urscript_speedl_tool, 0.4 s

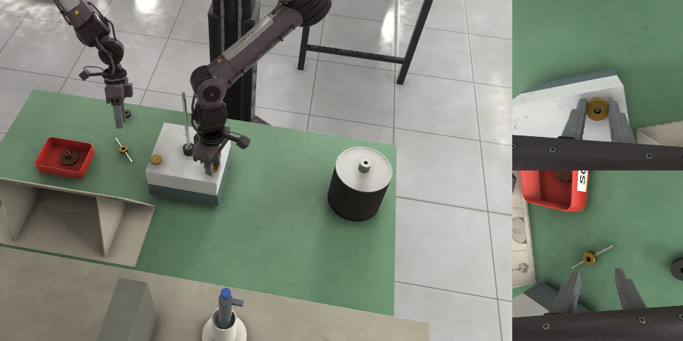R -359 1190 1062, 5 88 -48, -7 48 87, 44. L -72 1125 852, 0 100 0, -45 0 -89, 27. Base. Camera 2025, 3 80 60, 100 -4 0

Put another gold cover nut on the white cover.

speedl(in_tool([0.000, 0.002, 0.012, 0.16, 0.02, -0.69]), a=5) # right
rq_move(153) # right
speedl(in_tool([-0.001, -0.001, 0.000, 0.01, -0.02, 2.08]), a=5) # left
rq_move(218) # left
set_base([0.000, 0.000, 0.000])
